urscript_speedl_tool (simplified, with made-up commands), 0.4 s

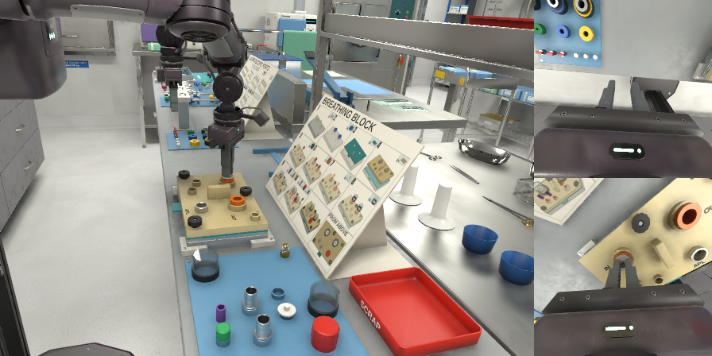R -78 380 898, 0 100 0, -28 0 -96, 8. L -271 300 1197, 0 100 0, 28 0 -96, 27. Base. Camera 1321, 2 40 92, 100 -6 0

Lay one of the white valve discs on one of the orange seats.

right: speedl(in_tool([-0.001, -0.002, 0.002, 0.00, 0.00, 0.00]), a=5)
right: rq_move(201)
left: speedl(in_tool([0.000, 0.000, 0.000, 0.00, 0.00, 0.00]), a=5)
left: rq_move(193)
set_base([0.000, 0.000, 0.000])
